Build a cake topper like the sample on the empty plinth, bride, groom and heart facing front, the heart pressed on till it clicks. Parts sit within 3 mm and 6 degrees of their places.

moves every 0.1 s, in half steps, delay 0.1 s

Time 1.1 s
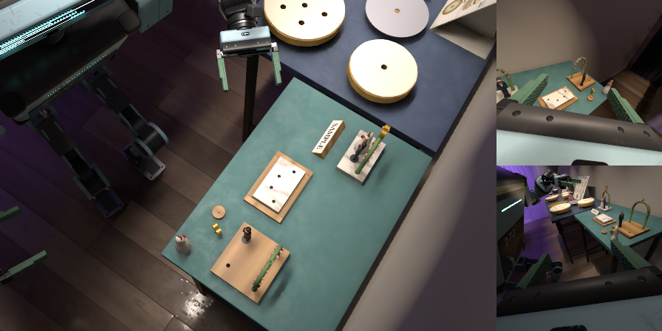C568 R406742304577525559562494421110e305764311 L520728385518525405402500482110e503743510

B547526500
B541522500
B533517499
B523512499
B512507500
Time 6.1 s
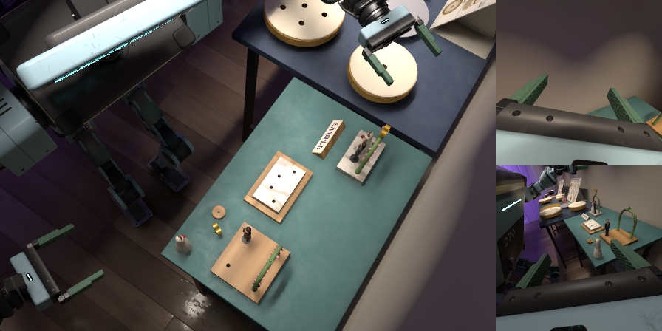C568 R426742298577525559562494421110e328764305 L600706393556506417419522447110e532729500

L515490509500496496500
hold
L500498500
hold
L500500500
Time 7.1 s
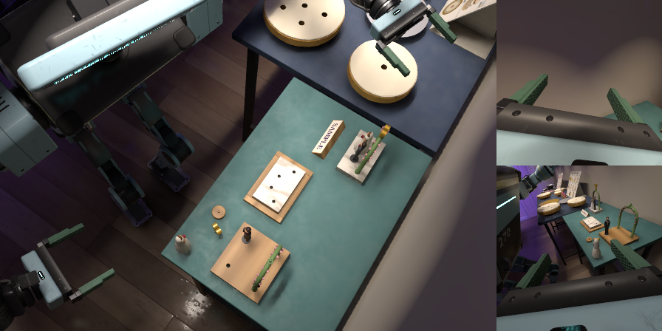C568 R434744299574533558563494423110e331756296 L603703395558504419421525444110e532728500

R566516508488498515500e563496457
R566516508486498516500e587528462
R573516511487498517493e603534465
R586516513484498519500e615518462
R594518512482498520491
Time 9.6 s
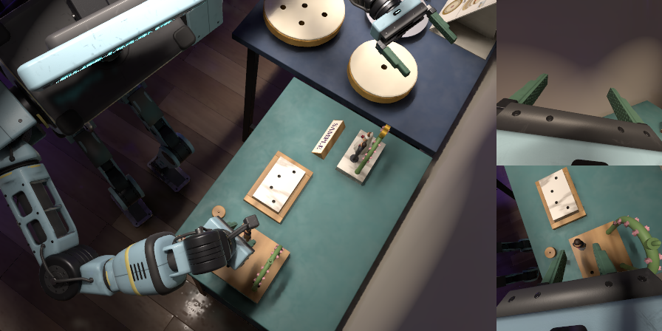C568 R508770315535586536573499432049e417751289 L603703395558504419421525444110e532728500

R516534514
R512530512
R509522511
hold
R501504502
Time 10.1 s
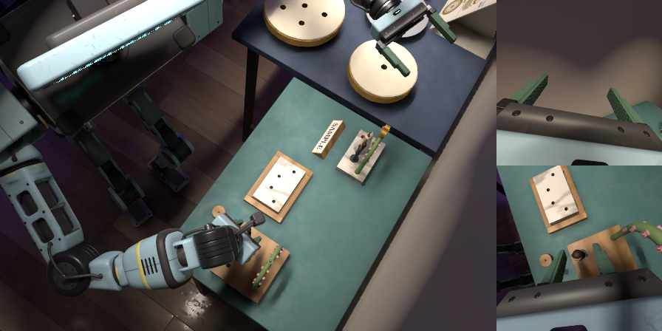C568 R511776318535586536573499432049e419754291 L603703395558504419421525444110e532728500

hold
R500500500500500500460
R500500500500500500460
R500500500500500500461
hold
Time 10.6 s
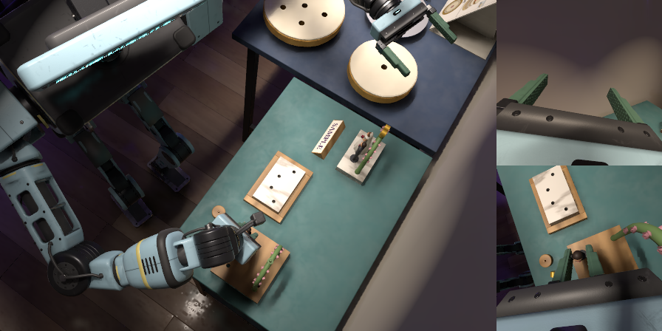C568 R511776318535586536573499432020e419754291 L603703395558504419421525444110e532728500

hold
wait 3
R500484500
R501466502500506500500
R507452507500524500500
R511448514500542500500
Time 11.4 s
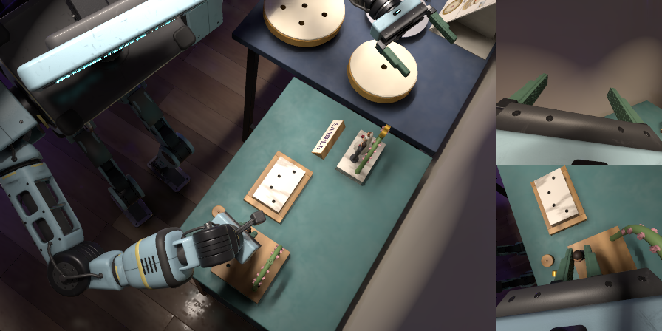C568 R511770318538586533567499426020e419751290 L603703395558504419421525444110e532728500

R520458532500554500500
R529474548499562498500
R534488559499566498500e543504532
R534494566500566500500
R534500571500566500500
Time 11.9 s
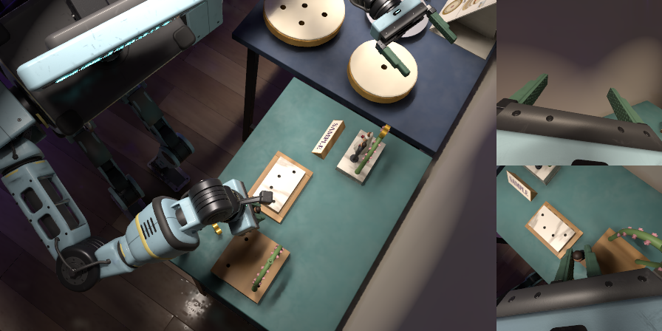C568 R518763330550586510522499402020e429750296 L603703395558504419421525444110e532728500

R535500572500566500500
R534504571500564500500
R529508566499558498500e563470564
R518518545499538498500e538466535
R507524519500518500500e512476509
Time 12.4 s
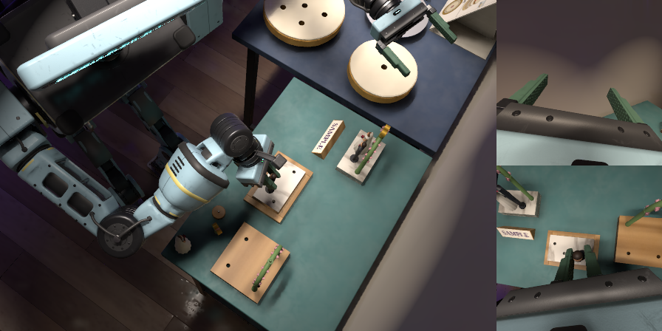C568 R527764349548586481465498406020e446744312 L603703395558505419421525444110e532728500

R502520503e502492499
R500510500502502499500e499500498
R500504500
hold
hold
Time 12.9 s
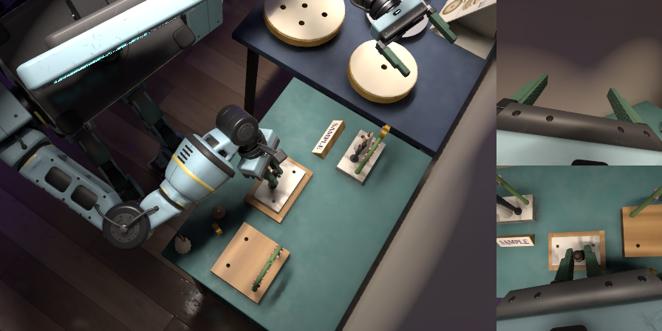C568 R527768350547586479460499408020e446743312 L603703395558504419421525444110e532728500

R498506501501500502500
R499510503
R501512502501498502500
R500512500
R499512498
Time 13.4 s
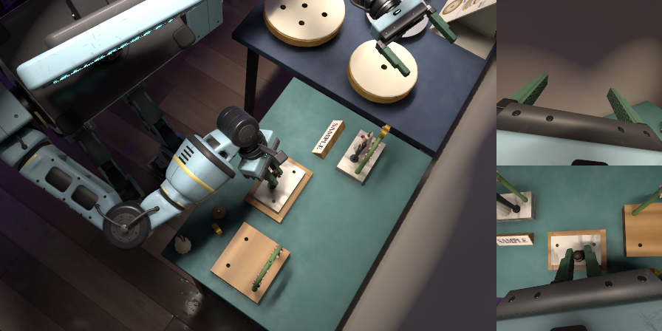C568 R527770350546586480461499408020e446744312 L603703395558504419421525444110e532728500

R500512500
R500512500
R500512500
R500508500
R500504500
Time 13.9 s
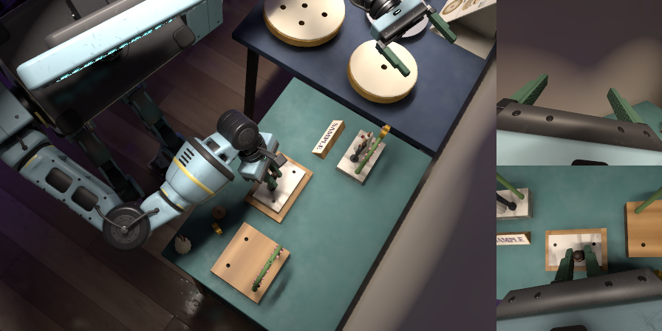C568 R527773350546586480461499408020e445746312 L603703395558504419421525444110e532728500

hold
hold
R500502500500500500515
R500502500500500500511
hold
hold
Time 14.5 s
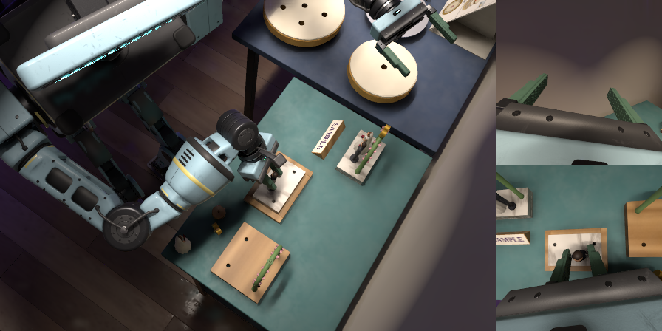C568 R527774350546586480461499408031e445746312 L603703395558504419421525444110e532728500

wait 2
R492486503
R484468508
R472448512e502464487
R460434511500502500500e502440480
R439442493501510502500e486432462
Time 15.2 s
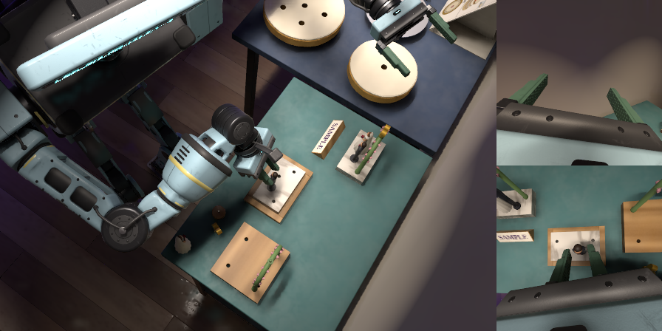C568 R522765352547586480461499408031e445739309 L603703395558504419421525445110e532728500

R424460472503516505500e466430446
R417480453504522507500e452428438
R414496445504524507503e444438440
R414502440504526507500e436446443
R414500440504526507505e431456446
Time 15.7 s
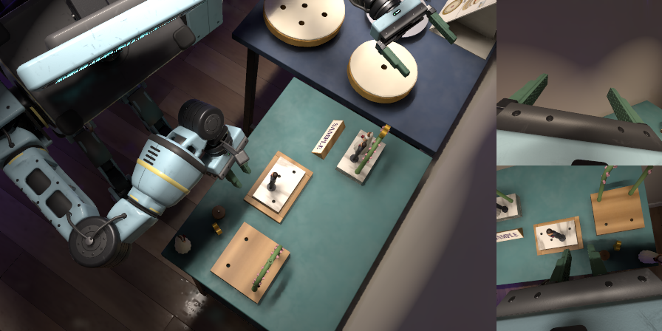C568 R501758342540588474446500416034e432721293 L603703395558504419421525445110e532728500

R412502442504526507500e427460451
R412502442506526506506e422468454
R414502440506526506500e424484460
R417504441505526509505
R423510444504524507500
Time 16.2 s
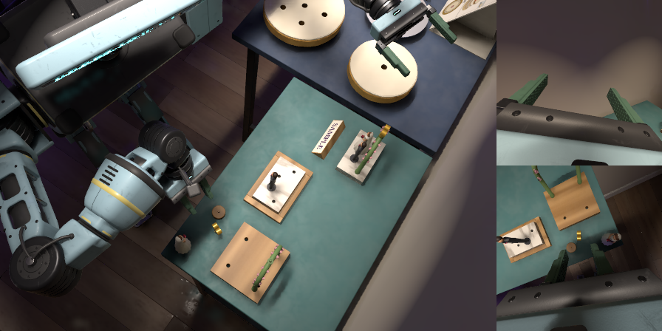C568 R476758324527591470426500433047e411715281 L603703395558505419421525445110e532728500

R436520450503520505500
R463526464502512503500
R490524480
R499518491501502502500
R502508496
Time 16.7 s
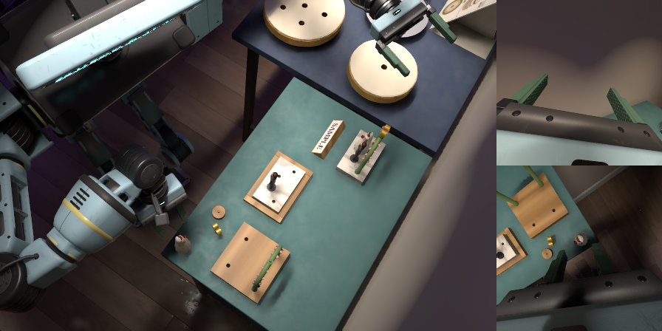C568 R467763316522593469419500441047e401719277 L603703395558504419421525444110e532728500

hold
R500500500
hold
hold
R502512496
R506524491
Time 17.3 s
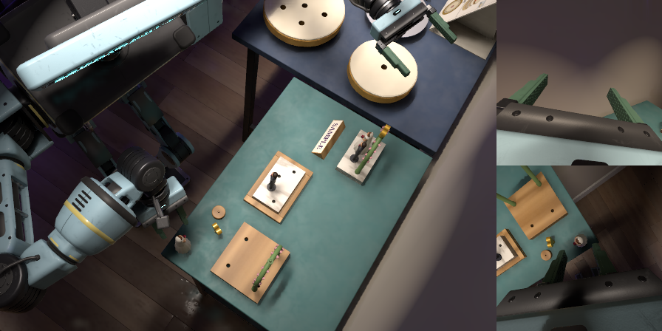C568 R467765315522593469419500441047e401720277 L603703395558504419421525444110e532728500

R509534488
R509538488
R509538488499502498500e497514499
R509534488
R507528489500500500500
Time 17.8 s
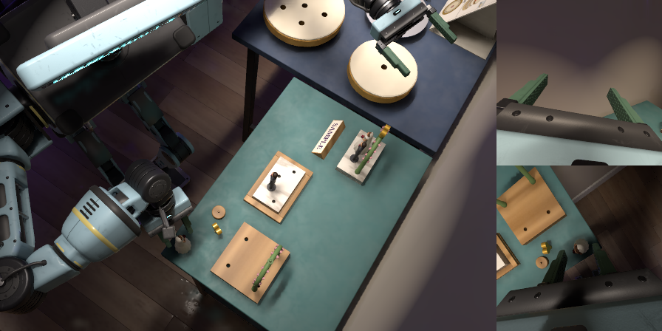C568 R470775312522592469419500442047e400725277 L603703395558504419421525444110e532728500

R505524492
R502514496
hold
R500500500
R500500500500500500460
R500500500500500500460
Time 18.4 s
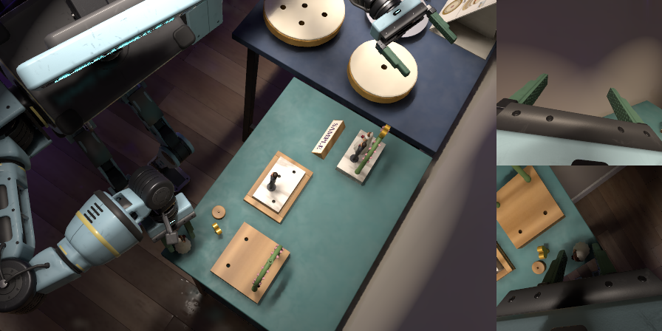C568 R470778311522593469419500442047e400727277 L603703395558504419421525444110e532728500

R500500500500500500460
R500500500500500500468
hold
hold
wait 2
R500484500
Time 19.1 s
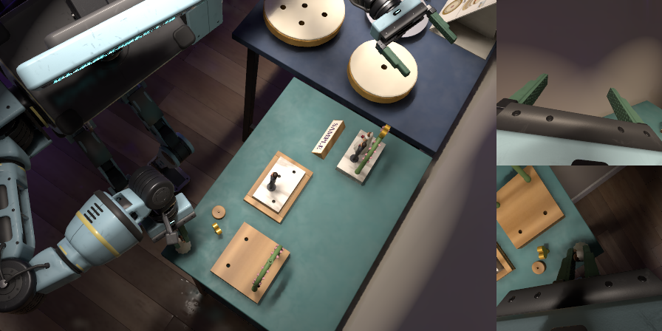C568 R470778311522593469419500442015e400727277 L603703395558504419421525444110e532728500

R504466502500494500500
R512452509500476500500
R523450519500458500500
R541456536500444500500
R557466554500436500500e534478509
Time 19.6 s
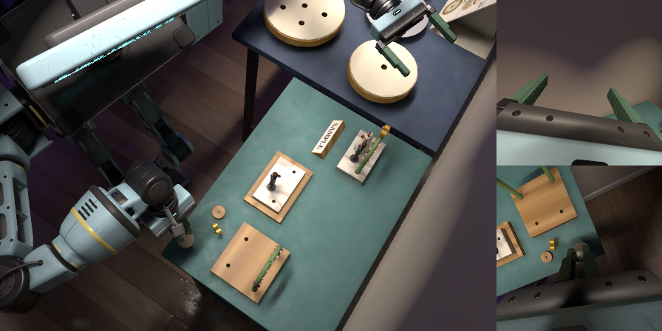C568 R476766315529593477439499421015e401722277 L603703395558504419421525444110e532728500

R568480568500434500500
R574492579500436500500
R577498582502438499500
R577498582502440499500
R577498582502440499500e572504540
